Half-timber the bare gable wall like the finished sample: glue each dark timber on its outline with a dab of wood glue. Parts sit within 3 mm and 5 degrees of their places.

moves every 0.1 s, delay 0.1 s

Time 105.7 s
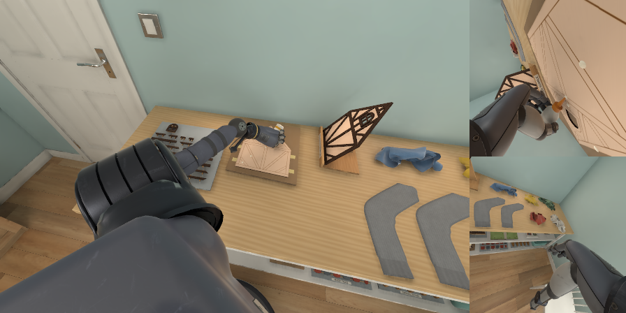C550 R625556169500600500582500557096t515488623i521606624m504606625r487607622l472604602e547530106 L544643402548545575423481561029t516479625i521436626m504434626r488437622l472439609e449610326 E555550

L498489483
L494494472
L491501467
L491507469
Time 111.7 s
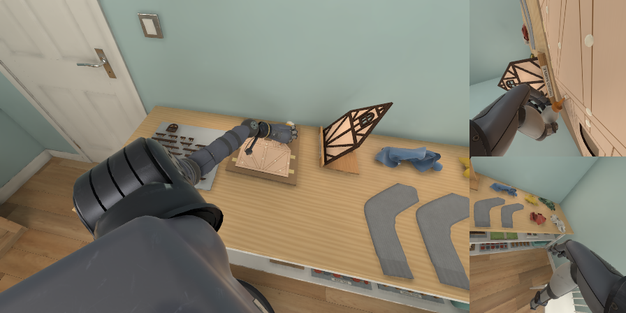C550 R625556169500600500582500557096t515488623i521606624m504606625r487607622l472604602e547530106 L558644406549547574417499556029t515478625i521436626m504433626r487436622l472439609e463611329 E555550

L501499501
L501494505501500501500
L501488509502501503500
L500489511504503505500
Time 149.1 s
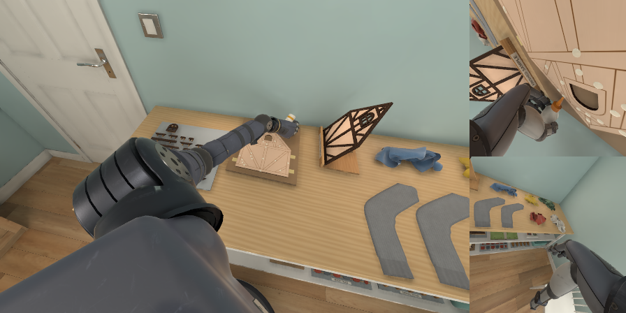C550 R625556169500600500582500557096t515488623i521606624m504606625r487607622l472604602e547530106 L561644421531533589419460543029t515478624i521435626m504433626r488436622l472439609e471606335 E555550

L488489492
L478494485
L474502481
L475507482
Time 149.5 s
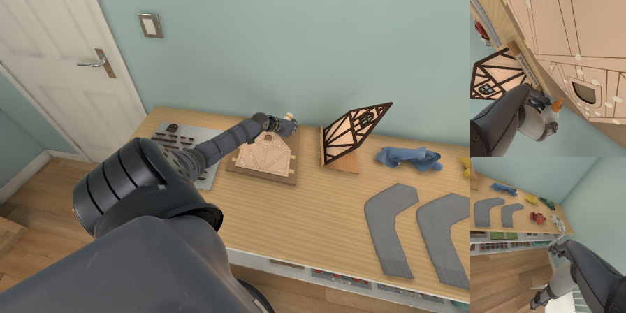C550 R625556169500600500582500557096t515488623i521606624m504606625r487607622l472604602e547530106 L553641416531533589419460543029t515478624i521435626m504433626r488436622l472439609e461608333 E555550

L483509486
L490508492
hold
L499502499
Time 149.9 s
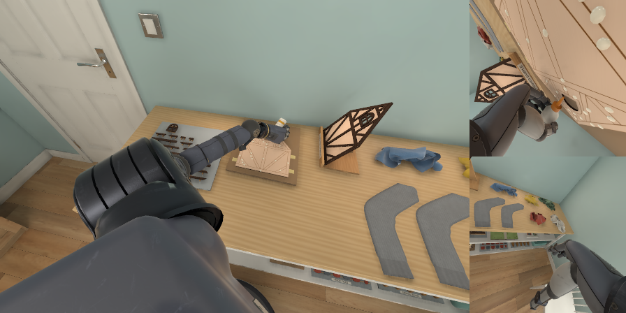C550 R625556169500600500582500557096t515488623i521606624m504606625r487607622l472604602e547530106 L548645411531533589419460543029t515478624i521435626m504433626r488436622l472439609e454609330 E555550

hold
L500499500
L503494500
L506489498e505503498
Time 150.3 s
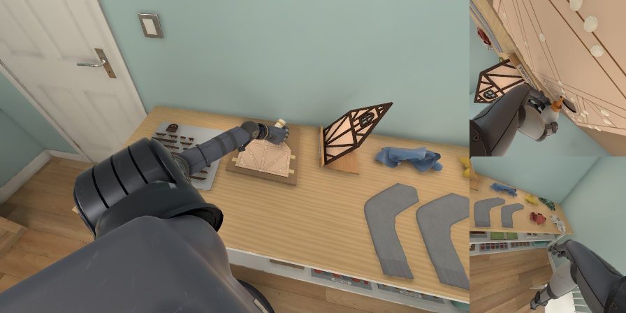C550 R625556169500600500582500557096t515488623i521606624m504606625r487607622l472604602e547530106 L548644411531533589419460543029t515478624i521435626m504433626r488436622l472439609e455609330 E555550

L507493485
L505501473
L500507476
L495507488
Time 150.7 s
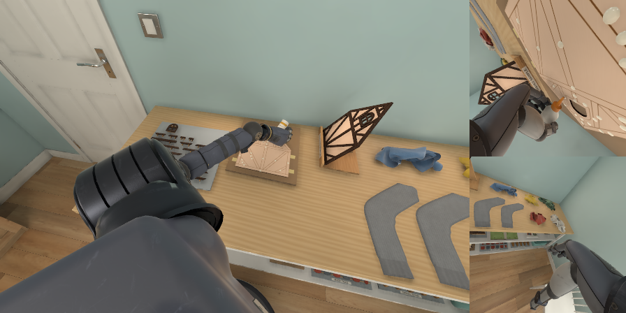C550 R625556169500600500582500557096t515488623i521606624m504606625r487607622l472604602e547530106 L550643403531533589419460543029t515478624i521435626m504433626r488436622l472439609e454613325 E555550

L496505496
hold
hold
hold
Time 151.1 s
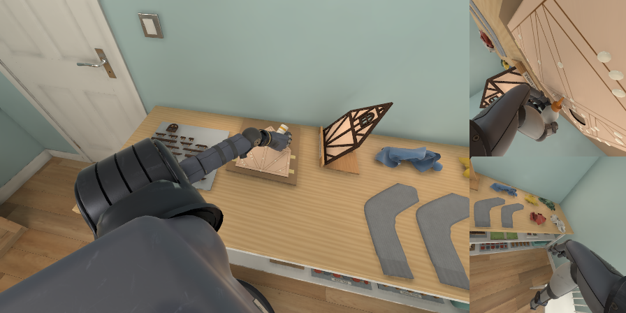C550 R625556169500600500582500557096t515488623i521606624m504606625r487607622l472604602e547530106 L549645402531533589419460543029t515478624i521435626m504433626r488436622l472439609e453613323 E555550

L502494501
L503488503
L503482503
L501478501
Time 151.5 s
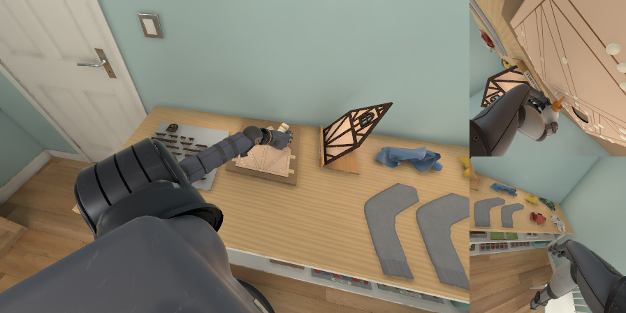C550 R625556169500600500582500557096t515488623i521606624m504606625r487607622l472604602e547530106 L550641403531533589419460543029t515478624i521435626m504433626r488436622l472439609e453612325 E555550

L500474500e500497504
L500475500e500497503
L500485500e500498503
L500495501e500499501
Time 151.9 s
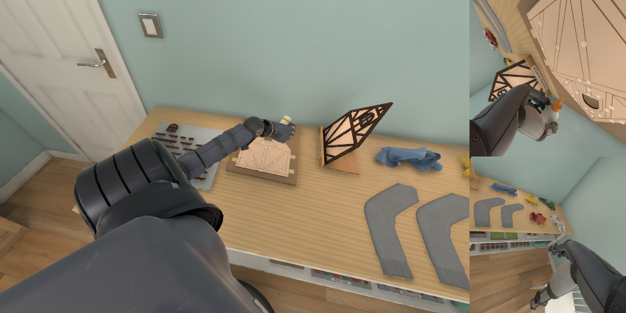C550 R625556169500600500582500557096t515488623i521606624m504606625r487607622l472604602e547530106 L550631403531533589419460543029t515478624i521435626m504433626r488436622l472439609e453611327 E555550

hold
hold
L495490500498499498500
L489481501494497495500
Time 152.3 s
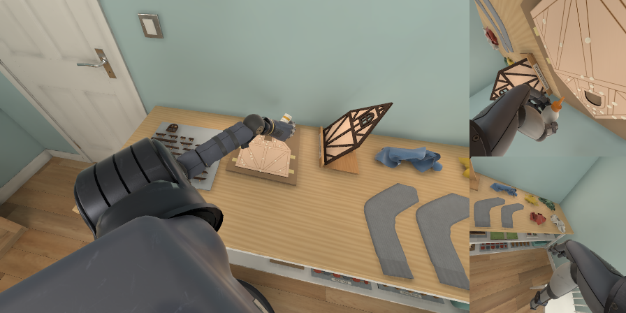C550 R625556169500600500582500557096t515488623i521606624m504606625r487607622l472604602e547530106 L549630403531534589418461543029t515478624i521435626m504433626r488436622l472439609e452611327 E555550

L482477504487492487500
L476478506480488481500e490503492
L471480507476487478500e490505490
L469483507475487478500e490505489
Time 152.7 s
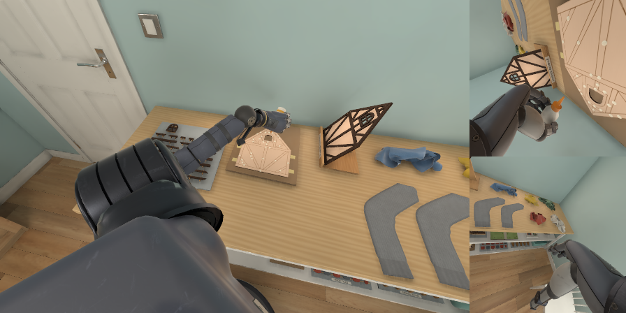C550 R625556169500600500582500557096t515488623i521606624m504606625r487607622l472604602e547530106 L539621405528550582407494536029t515478624i521435626m504433626r488436622l472439609e448611325 E555550

L468487508475487478500
L467489509475487478500
L466492509474488479500
L466494509474489479500
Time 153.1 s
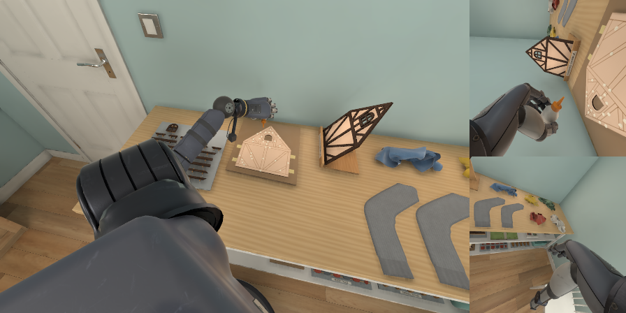C550 R625556169500600500582500557096t515488623i521606624m504606625r487607622l472604602e547530106 L527616408533567567406531516029t515478624i521435626m504433626r488436622l472439609e444612320 E555550

L466496509473489480500
L466498509473489480500
L466500509472489480500
L467503509472489481500
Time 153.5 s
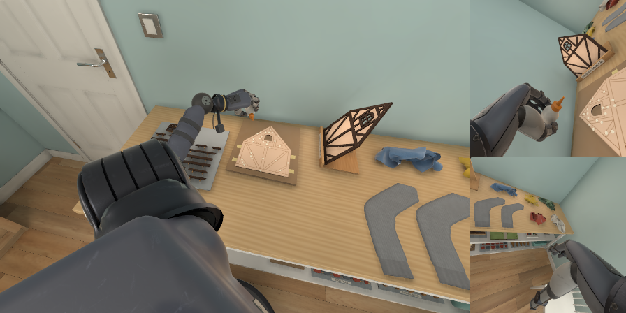C550 R625556169500600500582500557096t515488623i521606624m504606625r487607622l472604602e547530106 L513616411547577543420558482029t515478624i521435626m504433626r488436622l472439609e443613318 E555550

L468504509472489482500
L469506509472489482500
L470508508471488483500
L471511508471488483500
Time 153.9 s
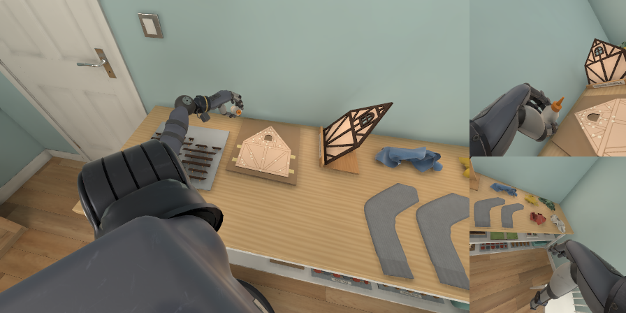C550 R625556169500600500582500557096t515488623i521606624m504606625r487607622l472604602e547530106 L499618414563575519444561444029t515478624i521435626m504433626r488436622l472439609e441613317 E555550

L472513507472488483500
L474516507471488483500
L475520506471488484500
L477523506471487484500
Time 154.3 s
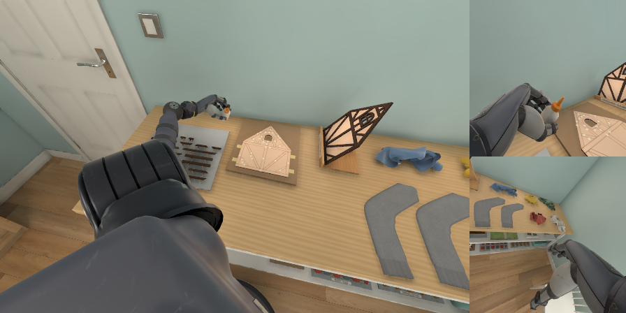C550 R625556169500600500582500557096t515488623i521606624m504606625r487607622l472604602e547530106 L488623416580561501470540413029t515478624i521435626m504433626r488436622l472439609e440612317 E555550

L479528505472487485500
L483532503474488486500
L489530502484492491500
L494524501494497497500
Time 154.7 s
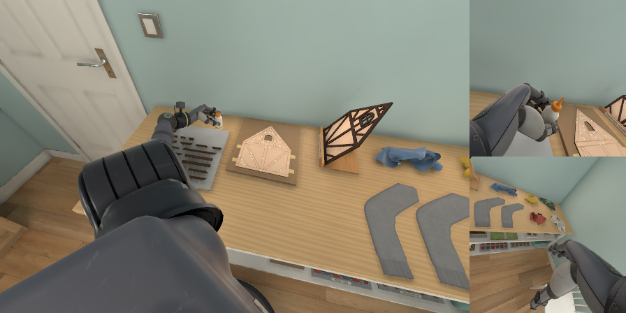C550 R625556169500600500582500557096t515488623i521606624m504606625r487607622l472604602e547530106 L480637418592540496494505400029t515478624i521435626m504433626r488436622l472439609e441613317 E555550

L498513501
hold
hold
hold
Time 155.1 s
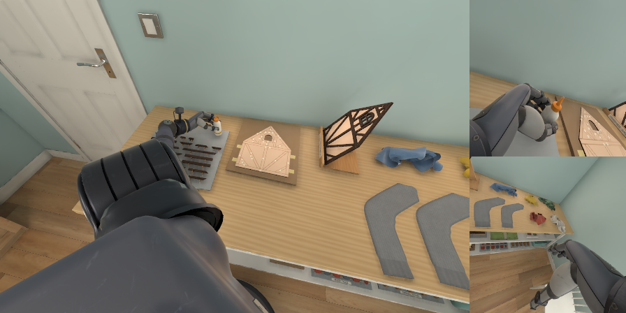C550 R625556169500600500582500557096t515488623i521606624m504606625r487607622l472604602e547530106 L479640418592540496494504400029t515478624i521435626m504433626r488436622l472439609e442613318 E555550

hold
L500502499
L500505499
L500505499
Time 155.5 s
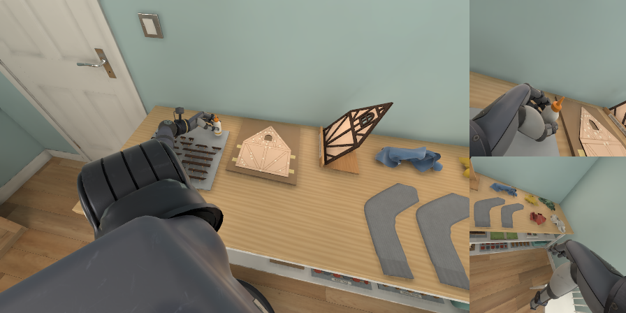C550 R625556169500600500582500557096t515488623i521606624m504606625r487607622l472604602e547530106 L479641418592540496494505400029t515478624i521435626m504433626r488436622l472439609e442613318 E555550

L500503500
L500502500
hold
hold
Lt500496500i500504499
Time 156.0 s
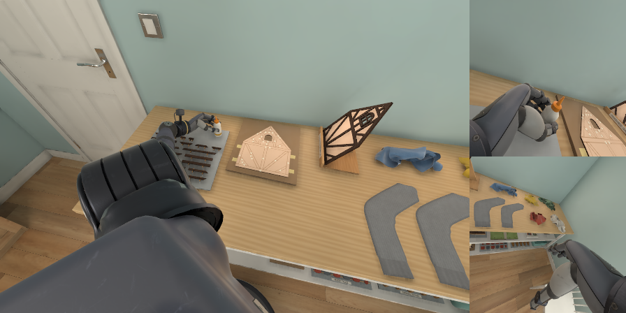C550 R625556169500600500582500557096t515488623i521606624m504606625r487607622l472604602e547530106 L479642418592540496494505400029t515478624i521435626m504433626r488436622l472439609e443613319 E555550

Lt500501500i500501500m500501500r500501500
Lt500501500i500498500m500498500r500498500l500498500
Lt500502500i500497500m500496500r500496500l500497500
Lt500503500i500496500m500495500r500495500l500495500
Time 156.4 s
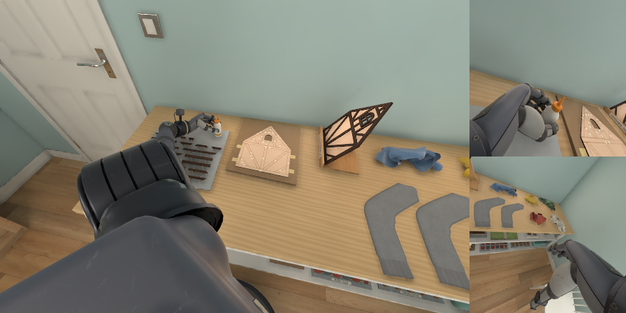C550 R625556169500600500582500557096t515488623i521606624m504606625r487607622l472604602e547530106 L479642418592540496494505400033t515480624i521433626m504431626r488435622l472437609e443613318 E555550

Lt500507500i500489500m500491500r500489500l500488500
Lt500511500i500484500m500487500r500488500l500483500
Lt500507500r500488500l500485500
Li500494500r500491500l501491500
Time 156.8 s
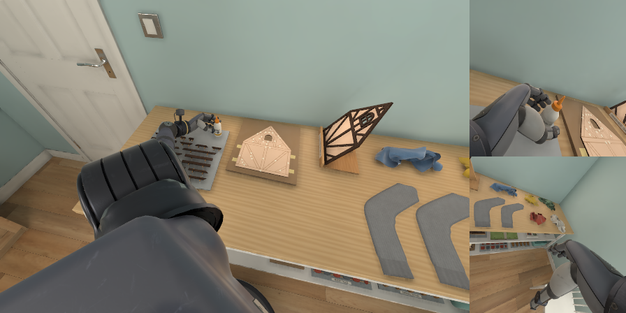C550 R625556169500600500582500557096t515488623i521606624m504606625r487607622l472604602e547530106 L479642418592540496494505400056t515489625i521418626m504418626r488421622l472420610e443613318 E555550

Lr500495500l501494500
hold
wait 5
L498497500
L496493500
